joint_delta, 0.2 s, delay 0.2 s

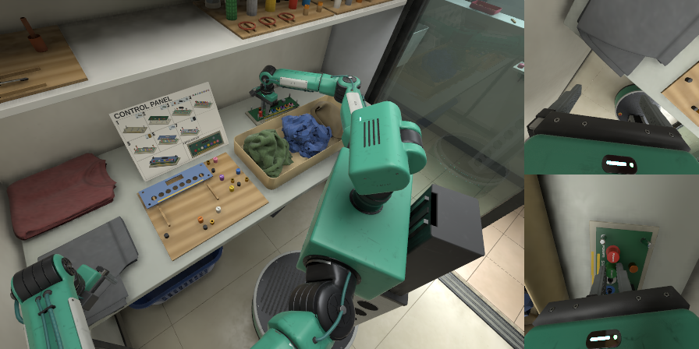R joints 88 75 -94 78 -89 84 -69, 568 -631 894, 0 0 -100, 95 -30 0, 19. L joints 116 64 -112 95 101 -90 29, 584 442 1021, 1 0 -100, 0 -100 0, 110. Torso joints 589. Base. Camera 180 417 1752, 20 -59 -78, -91 -40 6

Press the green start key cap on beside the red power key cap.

R502501502501500504500481 L501501500501500500500500 B500500500
